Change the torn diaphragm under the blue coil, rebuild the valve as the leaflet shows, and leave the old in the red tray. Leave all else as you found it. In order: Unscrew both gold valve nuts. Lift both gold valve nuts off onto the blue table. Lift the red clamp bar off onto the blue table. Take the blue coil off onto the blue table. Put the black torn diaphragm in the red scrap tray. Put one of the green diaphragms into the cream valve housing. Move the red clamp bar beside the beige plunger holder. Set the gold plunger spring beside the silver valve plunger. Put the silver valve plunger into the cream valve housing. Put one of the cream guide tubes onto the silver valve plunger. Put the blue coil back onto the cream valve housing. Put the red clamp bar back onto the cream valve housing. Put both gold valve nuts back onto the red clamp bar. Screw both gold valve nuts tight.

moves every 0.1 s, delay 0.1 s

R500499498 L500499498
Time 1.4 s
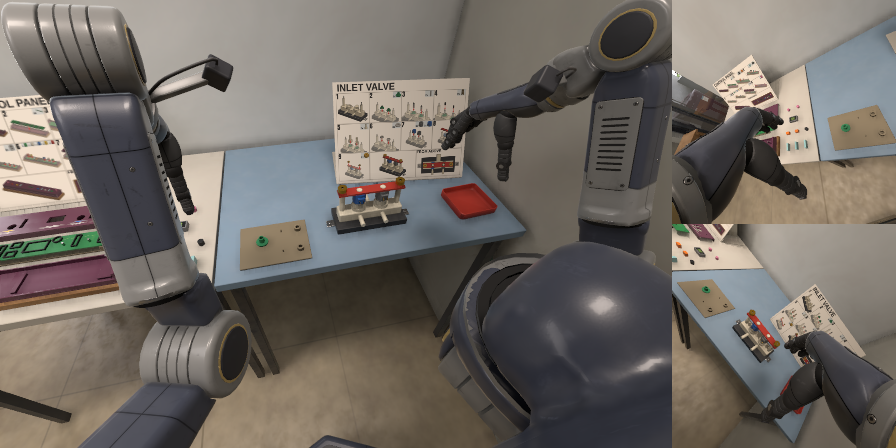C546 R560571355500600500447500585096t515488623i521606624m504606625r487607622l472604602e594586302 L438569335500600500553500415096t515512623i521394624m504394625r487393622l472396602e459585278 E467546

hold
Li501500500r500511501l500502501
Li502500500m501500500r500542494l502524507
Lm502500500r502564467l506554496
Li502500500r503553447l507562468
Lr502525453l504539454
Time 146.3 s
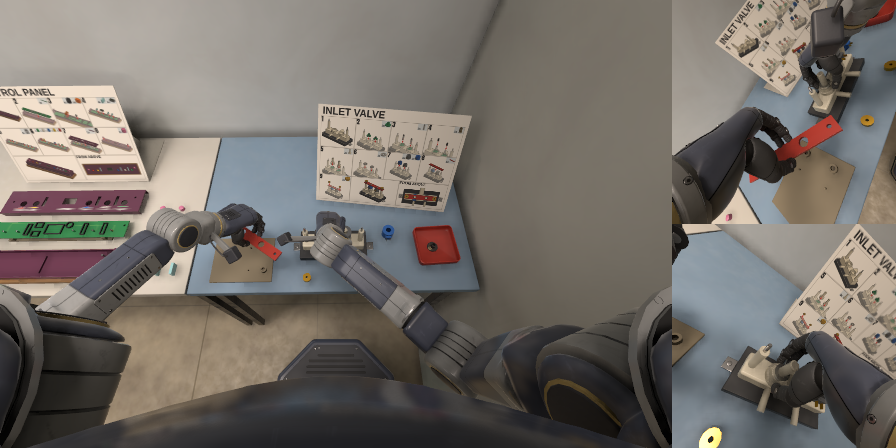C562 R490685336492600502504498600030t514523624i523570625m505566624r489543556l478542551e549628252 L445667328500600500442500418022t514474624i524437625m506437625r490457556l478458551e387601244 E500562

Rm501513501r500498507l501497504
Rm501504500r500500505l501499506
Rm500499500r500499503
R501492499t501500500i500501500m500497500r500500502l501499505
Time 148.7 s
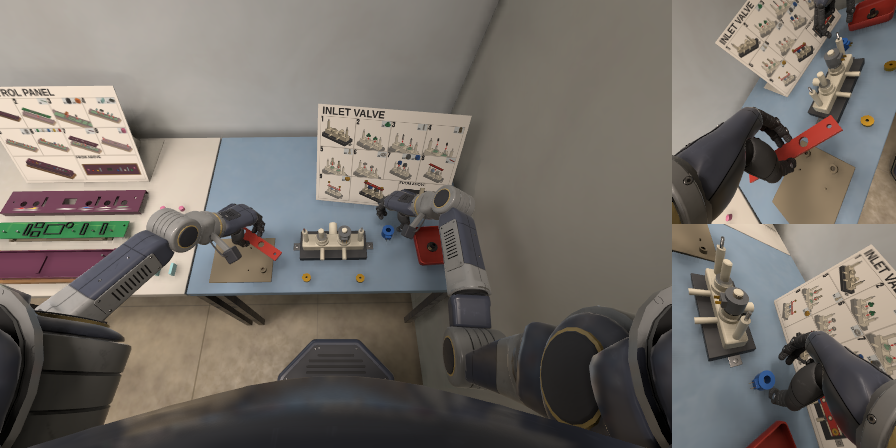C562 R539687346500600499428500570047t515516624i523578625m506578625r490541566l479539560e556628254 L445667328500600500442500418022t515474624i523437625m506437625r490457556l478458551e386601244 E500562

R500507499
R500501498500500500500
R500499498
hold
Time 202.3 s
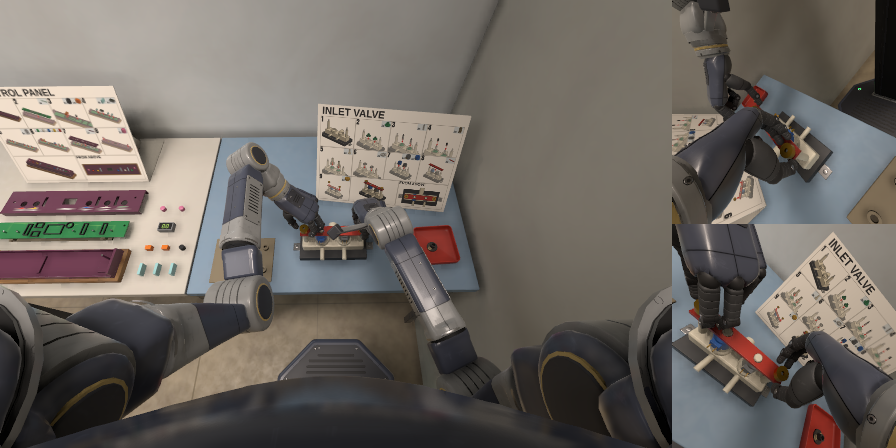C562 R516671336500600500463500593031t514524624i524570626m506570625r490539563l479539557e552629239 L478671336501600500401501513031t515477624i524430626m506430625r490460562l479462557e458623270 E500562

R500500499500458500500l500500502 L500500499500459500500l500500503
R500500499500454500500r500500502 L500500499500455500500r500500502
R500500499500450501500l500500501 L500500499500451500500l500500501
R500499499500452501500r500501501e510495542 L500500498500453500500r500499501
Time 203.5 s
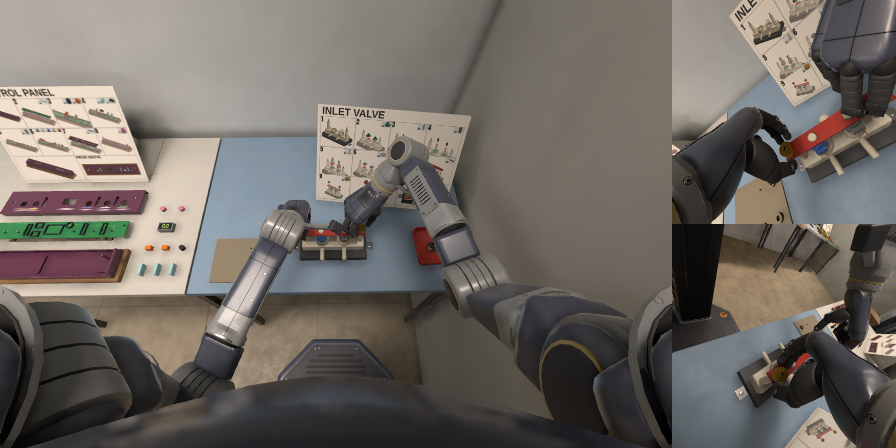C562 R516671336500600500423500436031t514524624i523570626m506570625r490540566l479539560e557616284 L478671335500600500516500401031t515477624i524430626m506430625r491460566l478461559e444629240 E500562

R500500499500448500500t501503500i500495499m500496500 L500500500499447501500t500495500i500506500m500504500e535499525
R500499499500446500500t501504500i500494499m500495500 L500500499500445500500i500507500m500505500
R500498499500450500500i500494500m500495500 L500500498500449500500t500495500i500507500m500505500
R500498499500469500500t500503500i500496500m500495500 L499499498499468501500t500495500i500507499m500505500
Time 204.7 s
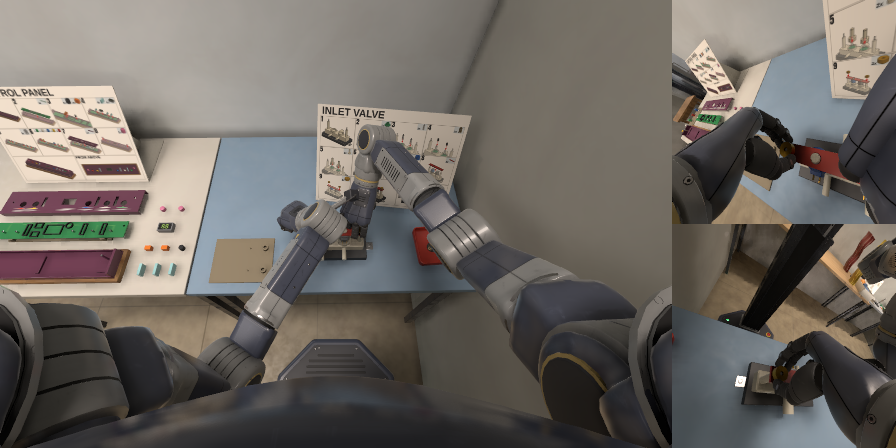C562 R516671335500600501448500415016t514530624i524562625m506562625r490540563l479539557e553611290 L477671335500600499548499412015t516469624i524439626m505438625r490460563l479460556e450629244 E500562

R500499498500549500500t503515496m499493498l501500498 L500499498501549499500l500500498
R499499499500543500500t503517495i498492497m499492497r500500497l500500498 L500499499500544499500r500500497l500500498
R500499499500540500500t504520494i498491497m499491497r500500497l500500498 L500499499500541499500t500482494i497512496l500499498
R500499498500539500500t503521493i498489496m500491496l500500498 L500499499501540499500
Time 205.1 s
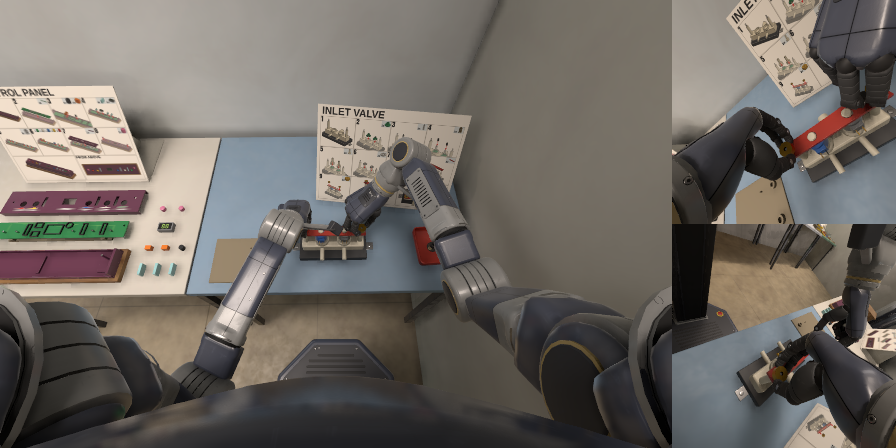C562 R516671336500600500406500467015t515530624i524561625m506561625r490540560l479540554e557621274 L477671335500600499481499402015t516468624i525439625m505438624r490460559l479460554e443629238 E500562

R499500498500539500500r500501497l500501498 L500499499501539499500r500499498l500499498
R499500498500540500500l500501498 L500499499501540500500
R499499498500541500500 L500499499501541500500
R499500498500541500500 L500499499500543500500r499499499l500499499e526498532
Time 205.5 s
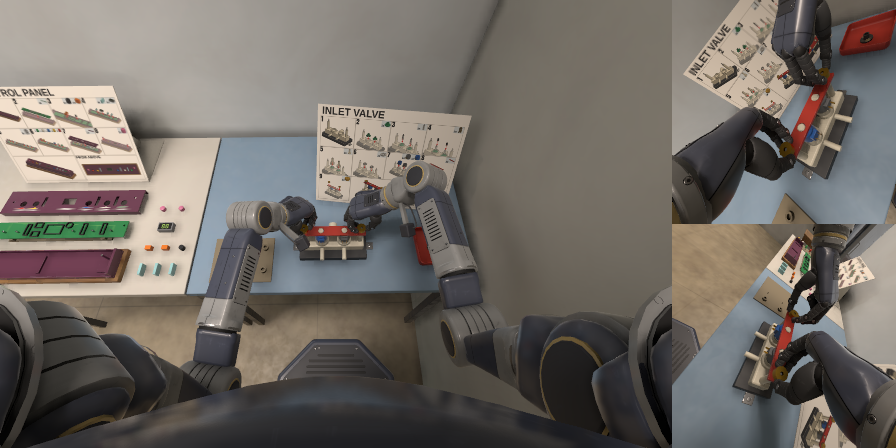C562 R516671336500600500404500528015t514531624i524561625m506561625r490541557l479541552e554627257 L477671335500600500429500430015t516469624i524439625m505438624r491459558l478459552e448629243 E500562

R499500498500544500500t505520493r499501499l500501499 L500499499500546500500
R499500498500547499500 L501499499500548499500
R499500498500546499500 L501499499500547499500t500481493r500499499l500500499
R499500498500543500500r500502500 L501499499501544500500
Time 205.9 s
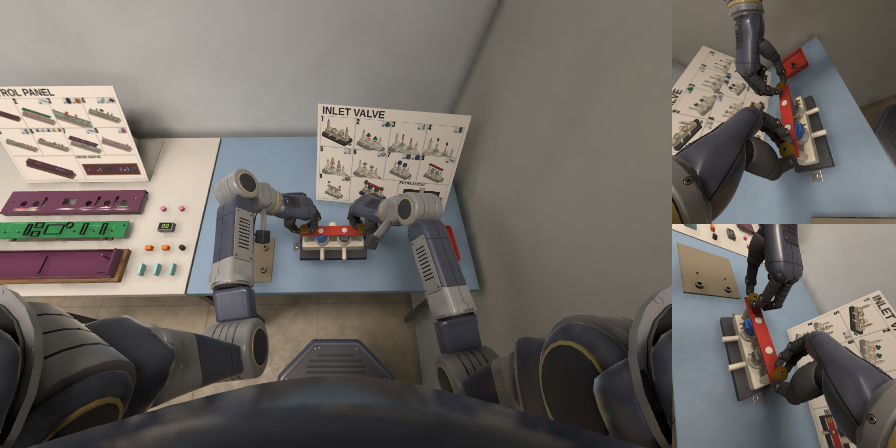C562 R517671336500600499444501583015t515531624i525561625m506561625r490542556l478542551e552629241 L477671335501600500400501492015t516469624i524440625m505439624r490458557l478458551e458626262 E500562

R499500498500541500500 L501499499501542500500
R499500498500540499500 L501499499500541501500
R498500498500540499500 L501499499500541501500
R498500498500541499500 L501499499500542501500
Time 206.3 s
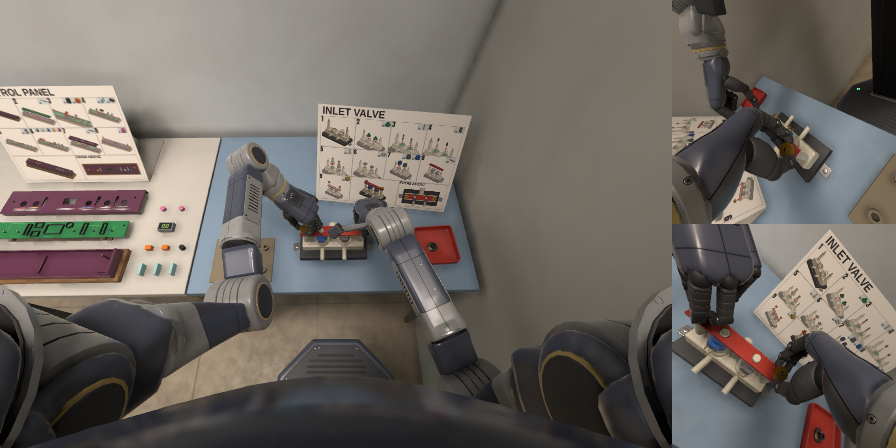C562 R517671336499600499502501600015t515531624i525561625m506561625r490543556l478542551e552629239 L477671335501600500414501551015t516470624i524440625m506439624r490458556l478458551e458620277 E500562

R499500499500545499500 L501499499500546501500e503479533
R499500499500549499500 L501499499500550501500t499480493m500506498r500499500
R499500499499552499500 L501499499500553500500
R499499499499549499500 L501499498500549500500
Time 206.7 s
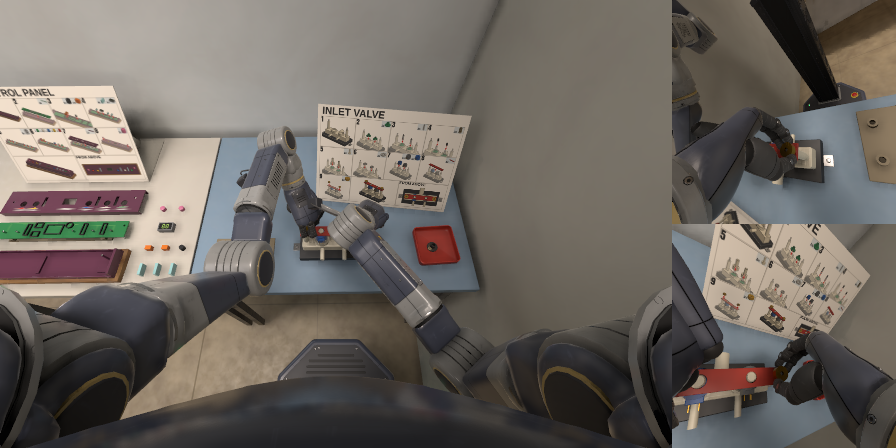C562 R516671336498600500568501573015t513531624i525561625m506561625r490543556l478542551e549628255 L478671336502600500471501596015t518469624i524439626m505440624r490457556l478458551e459611290 E500562

R500499499500530499500e488492532 L500499498500530501500t496480494
R500499498t509520494m500489496
Lt494481493i498513495m501505498
Rt512520494m499489496
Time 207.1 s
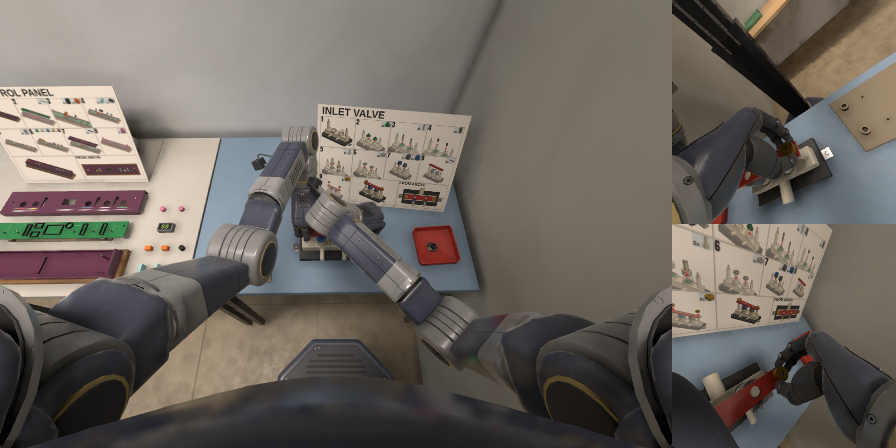C562 R516671335499600501585500553015t511531624i525561625m507561625r490543556l478542551e546626262 L477671335501600499496501600014t519469624i524439626m505440624r490457556l478458551e460609291 E500562

Rt508515496i498492498m499493497 L500499498t495486496i498509497m501503499
Rt502504499i499498499m500498499 Lt499496499i499502499m500501499
R499499499499495500500t499499500i500501500m501501500 L500499498500495500500t500501500i499499500m499499500
R499499499499479500500t499498500i500502500m500503500 L500499498500480500500t500502500i500498500m499498500
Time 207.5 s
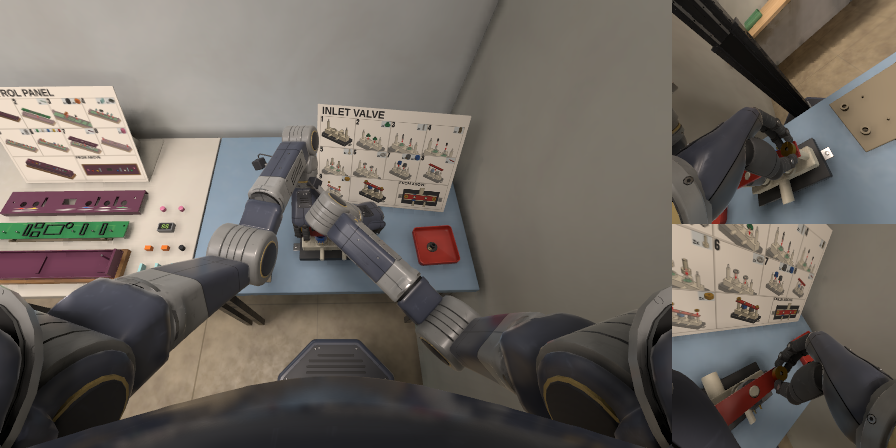C562 R516671335499600500583501556017t511530624i525562625m507562625r490543556l478542551e547626262 L477671335501600499493501600017t519471624i524438626m505440624r490457556l478458551e460609291 E500562

R500500499500464500500t500497500i500503500m500503500 L500499498500465500500t500503500i500497500m500496500
R500500498501458500500t500496500i500504500m500505500 L500499498500458500500t500503500i500495500m500495500
R500499498501457500500t504501501i499495500m500499500r500497510l501497509 L499499499500457500500t497499500i499501500m502503501r500503510l501503509
R500499499501457500500t504501501i499495500m500499500 L499500499500457500500t497498500i499501500m501503501
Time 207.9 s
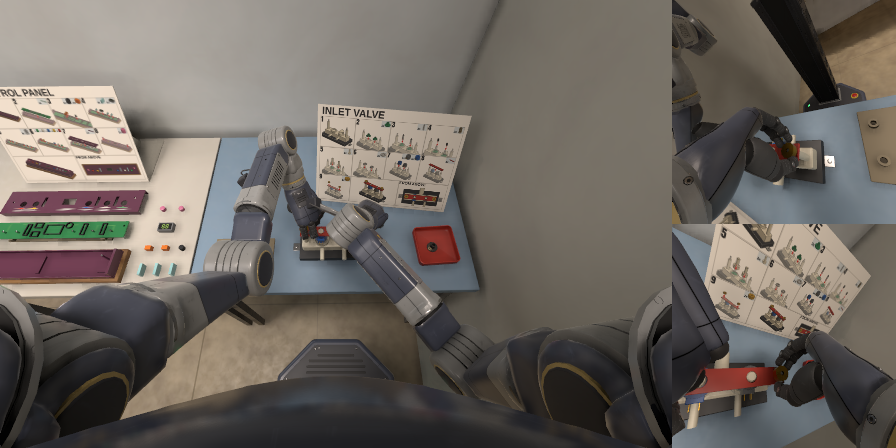C562 R516671335500600499537501593024t511527624i525565625m507567626r490542558l478541552e552629247 L478671335501600499439501579024t518474625i524434626m505436625r490458558l478459552e458615285 E500562

R500499500501466500500t504501500i499494500m499499500 L499500499500465501500t497499500i500501500
R500500499500497500500t502505499i499497499m499498499l500500502 L499500499500497501500t499498500i500502500e503500499
R500501499500528500500t502514496i498494497m499494497r500500498l500501498 L500500499501529500500t500490498i500505499m500505498r500500499l500500499
R500501499500542500500t502519494i498490496m500491496r500500497l501500497 L500500500500542500500t501482495i499509497m500509496r500500497l501500497
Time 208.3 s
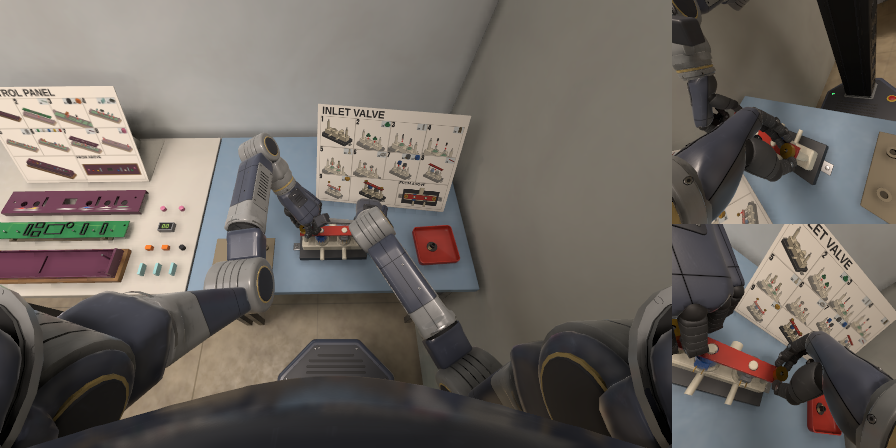C562 R516671336499600499537501593016t515531624i524562625m506564625r490540565l479539558e552629245 L477671336501600500439500579018t517472625i524438625m506439625r490460565l479461559e459616284 E500562

R501500499500544500500t502519494i498490497m500491497l501500497 L500499500500544500500t501479494i499509497m500509496
R502499499500544500500t502515495i499492498r500500497l501500497 L501499499500544500500t499479493i498509497m500510496r500500497l501499497
R502499498500540500500t504513496i499495499m499491497r500500497 L500499498500540500500t495483494m500508496r500500497l501500497
R502499497500525500500t506516495m499490496l500500498 L499498498500524500500t494482493i498512496m500508496
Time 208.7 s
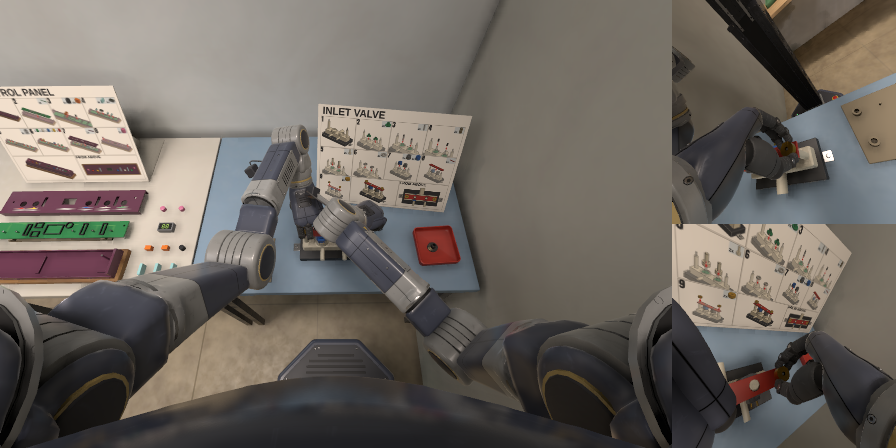C562 R515671335499600501583500556015t510532623i525560625m506564625r490540561l479539555e547627260 L478671335501600499494501600014t520469624i523437625m506441624r490460561l479461555e460610291 E500562

Rt508518494i498493497m500490496r500500497l500500498 Lr500500497l500500498
Rt509519494l500500498 Lt494482494r500500497l500500498
Ri497492497r500501497l500501498 Lt493482494m500506498
Rt507513496i498494498m499493497r500500499 Lt495487496i499508497m500504498l500500499
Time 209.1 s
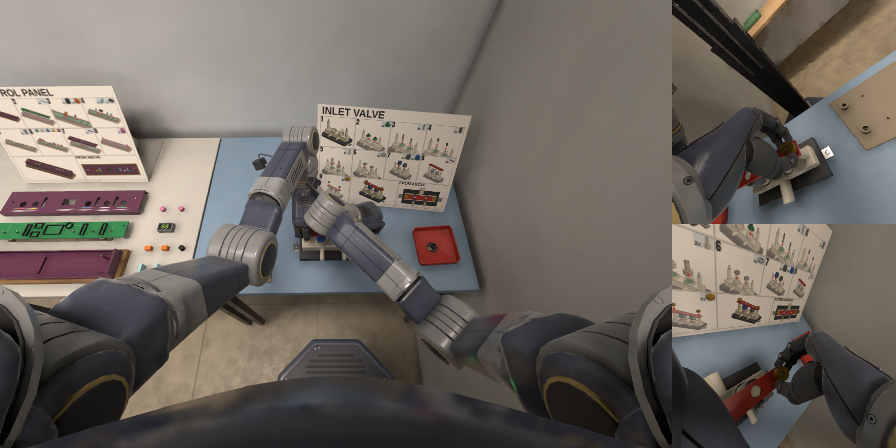C562 R516671335499600501585500553015t511532623i525560625m507563625r490540559l479540553e546626262 L478671335501600499497501600014t520469624i524437625m506442624r490460559l479461553e460609291 E500562

Rt502504499i499498499m500498499r500500501l500500501 Lt499496499i500502500m500501500r500500501l500500501
Rt500499500i500501500m500501500 Lt501501500i500499500m500499500
R501499498t500498500i500502500m500502500 Lt501502500i500497500m500498500
Rt500497500i500503500m500503500 Lt500503500i499496500m500496500
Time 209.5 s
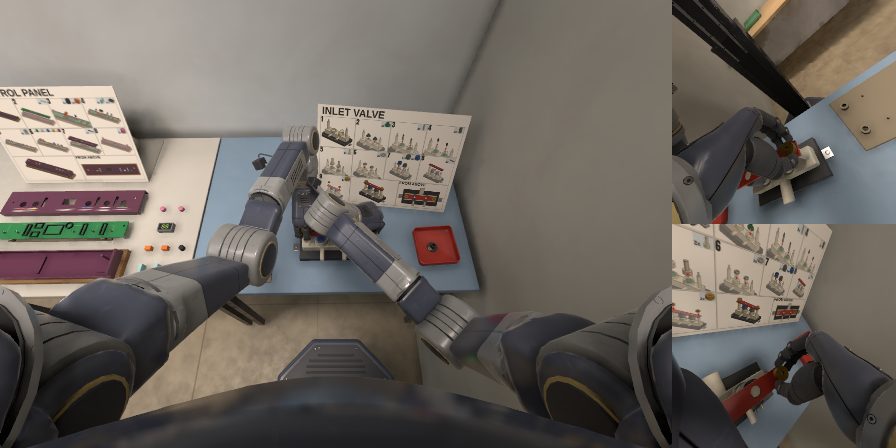C562 R516671335500600500585500553019t511530624i525563625m506564625r490540560l479540554e546626262 L478671335501600499497501600018t520471624i524436625m505440625r491460560l479461554e460609291 E500562

Rt500496500i500504500m500505500 L499499498t499504500i500495500m500495500r500500501
Rt502492500i500510500m500506500r500500502l500500502 Lt497509500i500493500m501488500r500500503l500500502
Rt503493500i499509500m500505500r500500504l501499503 L500500499500500500500t496506500i500495500r500499503
Rt503495500i498505500r500500504 Lm501493500r500499503
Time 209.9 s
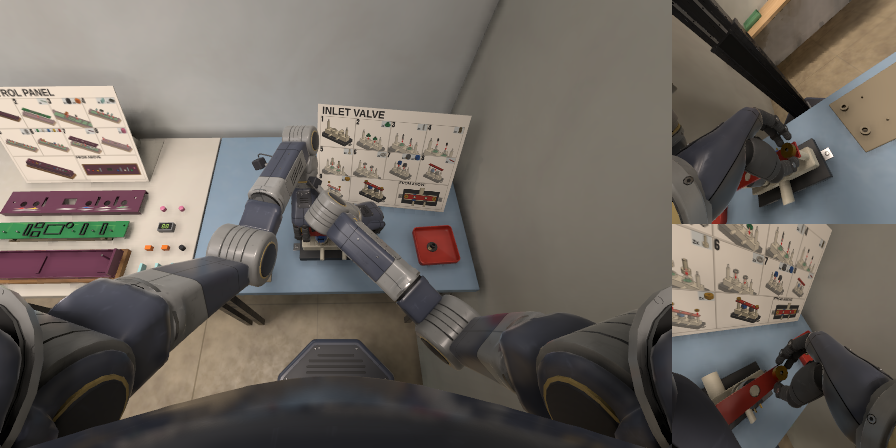C562 R516671335499600500585500553033t512523624i525571625m506571625r490540561l479539556e546626263 L478671335501600499497501600034t518478624i524429625m506429625r491460562l479461555e460609292 E500562

Rr500501503l501499502 L500499499r499499503l500500502
R500499499t502500501r500500502l500500502 Lt499500500r499500502
R500496499t501500501r500500502 L500496498t499500500r500500502
R500493499 L500493499r500500502l500500502e494499502
